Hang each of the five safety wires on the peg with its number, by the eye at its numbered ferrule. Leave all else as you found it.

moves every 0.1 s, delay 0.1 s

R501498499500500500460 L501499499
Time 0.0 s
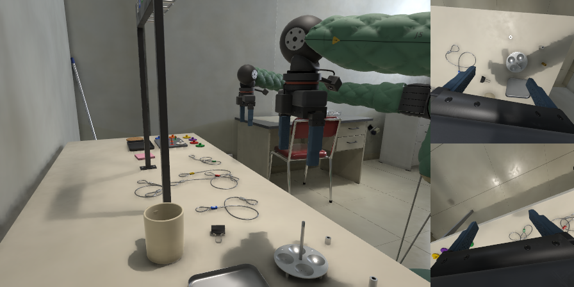C513 R534551558500600500519500402110e631513638 L540539382500600500519500402110e644498310

R496498494500501501460
R488498486501503502460
R478499476501505502460
R470499468501506503460
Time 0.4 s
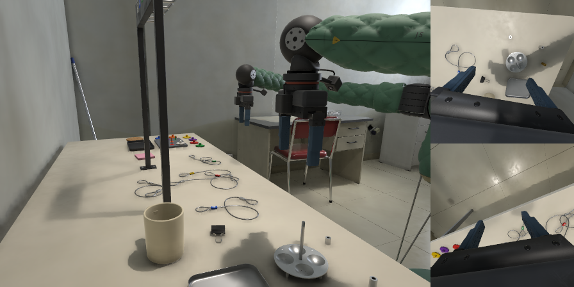C513 R528551552498600501515501401070e625513634 L540539381500600500519500402110e644498310

R465500463502507504463e460496464 L502499499
R462500460502508504500e459495460 L502498499
R461501459501508504500e459498457
R461502460501507505500e461501456
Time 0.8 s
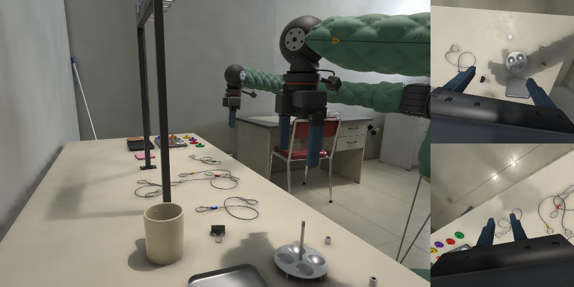C513 R512552537494600503504504400033e610511619 L540539381500600500519500402110e644498310

R461503459501507505500e462500453 L502498500
R461503459501508505500e463499450
R461504459501508505500
R460504458501507505500
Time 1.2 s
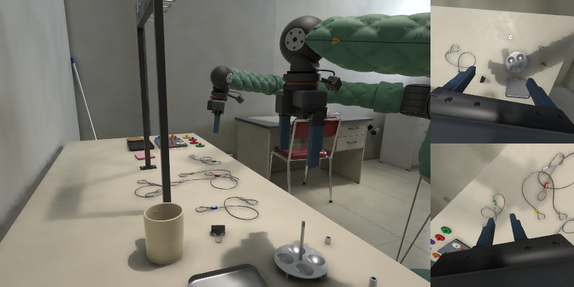C513 R495554519488599506493505400033e596510601 L540539381500600500519500402110e644498310

R461506459501507504500
R461506460500507505500e471505443
R462507460500507505500e474504441
R462508460500508505500e475504436
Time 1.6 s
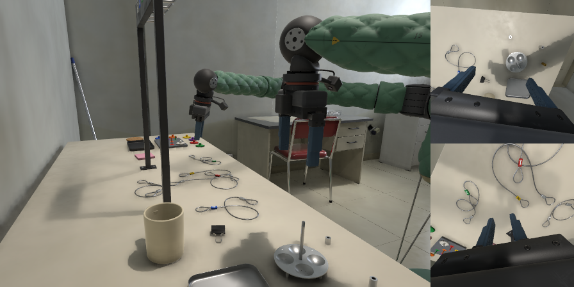C513 R478557502484598508482505402033e585510579 L540539382500600500519500402110e644498310

R462510460501508505500
R462510462501507505500
R471507470500505505500
R487503486
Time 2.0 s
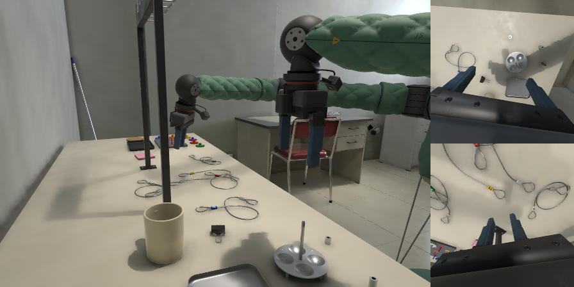C513 R462562486480597510472504404033e577512556 L540539381500600500519500402110e644498310

hold
R502497502
L501498501
hold
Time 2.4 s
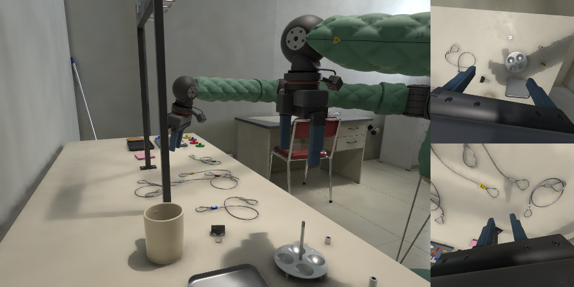C513 R462562486478597510471504404033e577512555 L540539381500600500519500402110e644498310

R500499501
R501498501
L501498500
hold
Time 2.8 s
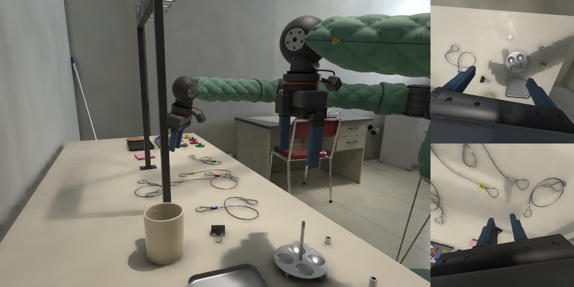C513 R462562486478597510471504404033e577512556 L540539381500600500519500402110e644499310

R501498501
hold
R497500497500501500500 L501499501
R484506483500503502500
R471512469500506503500
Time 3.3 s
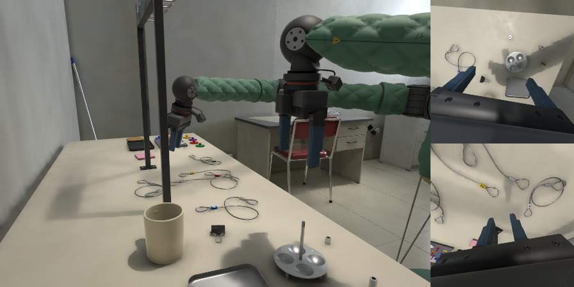C513 R460562485478597510470504405033e576513550 L540539381500600500519500402110e644499310

R467517464500507504500e493515412
R471518468500507505500e497515410 L501499500
R480517479500506505500e501517423 L502497501
R488517486500505504500e504520433 Le494502505
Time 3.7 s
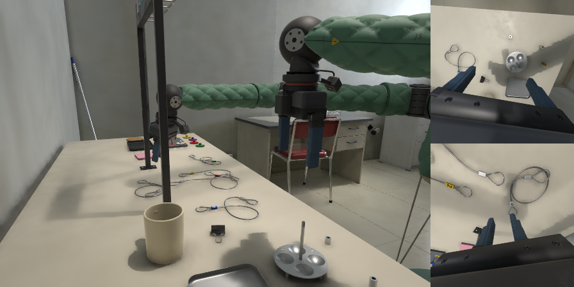C513 R447570471474596513461502408033e574517522 L540540381500600500519500402110e644500310

R495509495 L501496502
hold
hold
R503499502
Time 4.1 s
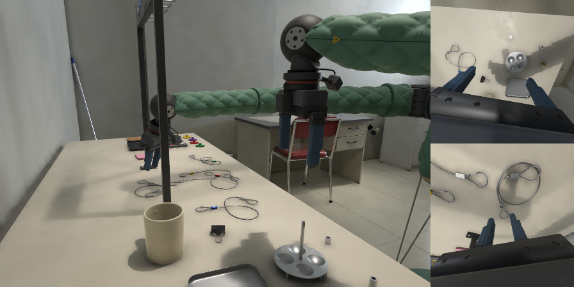C513 R444574469472595513458501409033e575519516 L540539381500600500519500402110e644498310

R503500501500500500490
R501511502
R499524503499499501500 L501498501
R501530503499498501500
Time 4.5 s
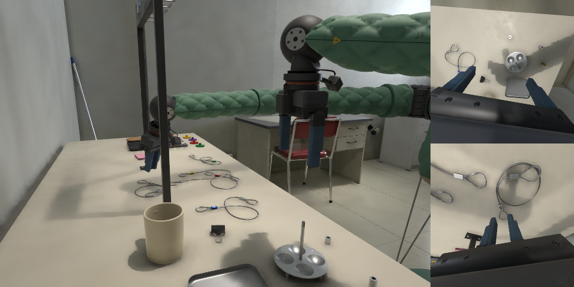C513 R443578468472595513458501409023e575522513 L540539381500600500519500402110e644498310

R503527503500498500500
R504519502
R506512501
R507506503500500501478
